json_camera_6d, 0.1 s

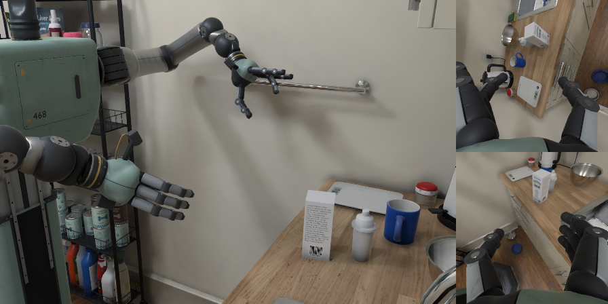R -117 85 813, 76 31 57, 52 23 -82, 96, tips 0 -59 146, 23 55 146, 0 55 146, -23 55 146. L 97 -148 1176, 43 80 -43, -69 60 42, 88, tips 0 56 145, 23 -102 129, 0 -50 147, -23 -102 129. Camera 558, 0 -95 -32
{"right": {"position": [-0.117, 0.085, 0.813], "rotation": [0.389, -0.921, -0.016, 0.519, 0.234, -0.822], "gripper": 0.096, "thumb": [0.000, -0.059, 0.146], "index": [0.023, 0.055, 0.146], "middle": [0.000, 0.055, 0.146], "ring": [-0.023, 0.055, 0.146]}, "left": {"position": [0.097, -0.148, 1.176], "rotation": [-0.585, -0.113, -0.803, -0.687, 0.595, 0.416], "gripper": 0.088, "thumb": [0.000, 0.056, 0.145], "index": [0.023, -0.102, 0.129], "middle": [0.000, -0.050, 0.147], "ring": [-0.023, -0.102, 0.129]}}

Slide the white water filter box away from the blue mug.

{"right": {"position": [-0.073, 0.095, 0.851], "rotation": [0.376, -0.922, -0.090, 0.368, 0.238, -0.899], "gripper": 0.097, "thumb": [0.000, -0.058, 0.145], "index": [0.023, 0.054, 0.146], "middle": [0.000, 0.054, 0.146], "ring": [-0.023, 0.054, 0.146]}, "left": {"position": [0.112, -0.116, 1.142], "rotation": [-0.719, 0.018, -0.695, -0.588, 0.517, 0.622], "gripper": 0.079, "thumb": [0.000, 0.050, 0.145], "index": [0.023, -0.102, 0.129], "middle": [0.000, -0.043, 0.147], "ring": [-0.023, -0.102, 0.129]}}
